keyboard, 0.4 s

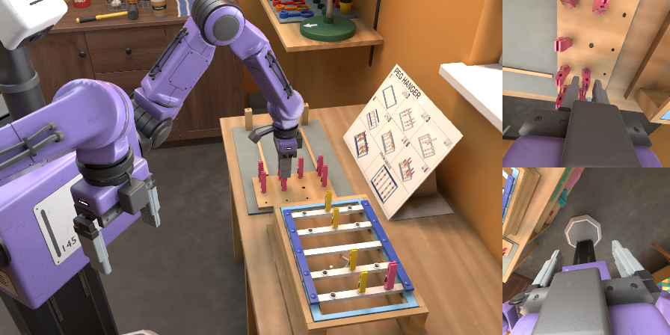R -191 486 477, 0 100 0, -51 0 -86, 94. L 75 815 1064, 0 100 0, 13 0 -99, 28. Base. Camera 910, -1 60 80, 100 2 0

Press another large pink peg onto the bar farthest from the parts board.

L> a1 f11
